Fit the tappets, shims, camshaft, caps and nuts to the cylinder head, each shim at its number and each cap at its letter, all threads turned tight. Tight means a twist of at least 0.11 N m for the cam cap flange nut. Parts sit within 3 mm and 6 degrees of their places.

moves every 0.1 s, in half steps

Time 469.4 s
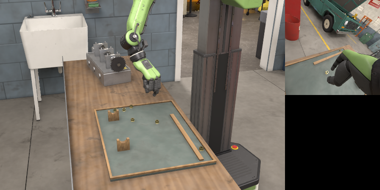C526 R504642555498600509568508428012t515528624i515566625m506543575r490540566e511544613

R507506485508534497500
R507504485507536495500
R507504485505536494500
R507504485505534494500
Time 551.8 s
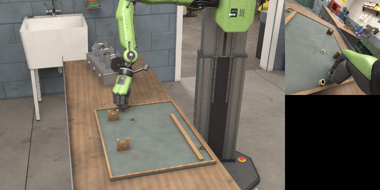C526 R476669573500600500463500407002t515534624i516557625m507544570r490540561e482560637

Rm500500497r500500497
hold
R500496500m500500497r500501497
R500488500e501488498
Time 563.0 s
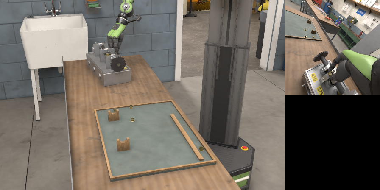C526 R463635669499600499440498420000t506538624i524553626m507545569r489542562e487528731

Rt508505498i496495497
Rt509506497
Rt509506497i496494497
Rt509507497i497493497
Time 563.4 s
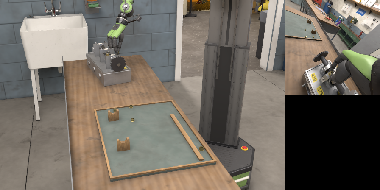C526 R463635669499600499440498420000t510535624i520556625m507545569r489542562e487528731

hold
Rt507509498i499492498
Rt503499500i498502500
Rt503496500i499504500
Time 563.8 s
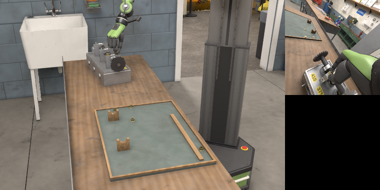C526 R463635669499600499440498420003t515534624i516558626m507545569r489542562e487528731

Rt501496500i500504500
Rt496497500i504502500
Rt491501500i508499500
Rt488504500i511496500
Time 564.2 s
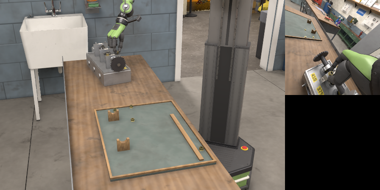C526 R463635669499600499439498420008t512530624i520561626m507545569r489542562e487528731

Rt491507500i508494500
Rt497507499i503494499
Rt503508499i497492498
Rt507509499i495491498
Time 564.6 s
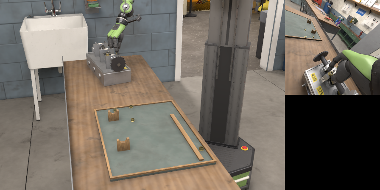C526 R463635669499600499439498420000t504537624i527555625m507545569r489542562e487528731

Rt508505500i496494499
hold
Rt508504499i497495498
Rt508505498i497495497
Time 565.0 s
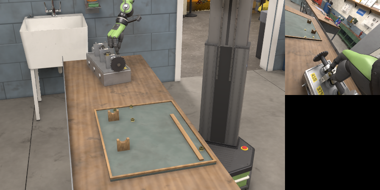C526 R463635669499600499440498420000t507537624i524554626m507545569r489542562e487528731

Rt508505498i496495497
Rt509506498i496495497
Ri496494497
Rt508508497i497493497
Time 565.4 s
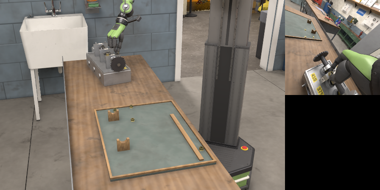C526 R463635669499600499440498420001t511535624i519557626m507545569r489542562e487528731

Rt507508497
Rt504500500i499500500
Rt503497500i499503500
Rt502496500i499504500
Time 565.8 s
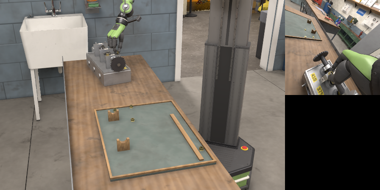C526 R463635669499600499440498420004t515533624i516559626m507545569r489542562e487528731

Rt499497500i502503500
Rt493499500i507501500
Rt489503500i511497500
Rt489506500i510495500
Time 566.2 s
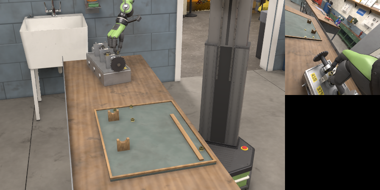C526 R463635669499600499439498420007t510531624i522561626m507545569r489542562e487528731

Rt494507499i505494499
Rt501508499i499493499
Rt506509499i495491498
Rt507508499i495491498
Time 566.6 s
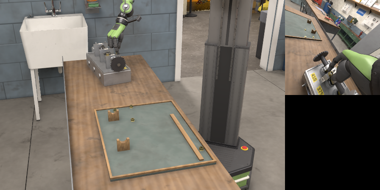C526 R463635669499600499440498420000t505538624i525554625m507545569r489542562e487528731

Rt508505499i497495498
Ri497495498
Rt508504499
Rt508505498i496495497
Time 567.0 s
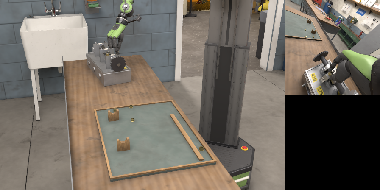C526 R463635669499600499440498420000t507538624i523554625m507545569r489542562e487528731

Rt509506498i496495497
Ri496494497
Rt509507498i497493498
hold
